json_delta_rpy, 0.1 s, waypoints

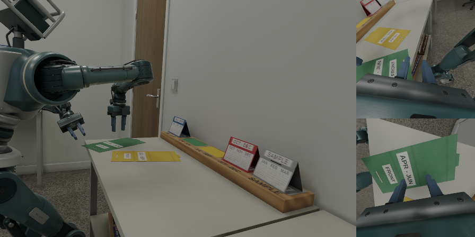R 450 -87 82, 1 0 -100, 100 -2 1, 50. L 264 -31 63, -8 -87 -49, -86 31 -41, 30. Base. Camera -370 -1051 340, 80 58 -15, 59 -80 7

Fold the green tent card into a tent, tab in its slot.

{"right": {"position": {"x": 14.0, "y": -2.1, "z": -40.0}, "rotation": {"roll": -0.1, "pitch": -0.1, "yaw": -0.3}}, "left": {"position": {"x": 4.4, "y": 0.8, "z": -10.0}, "rotation": {"roll": 0.2, "pitch": 0.0, "yaw": -0.1}}, "base": {"forward": -0.1, "left": -0.1, "turn_left": 0.0}}
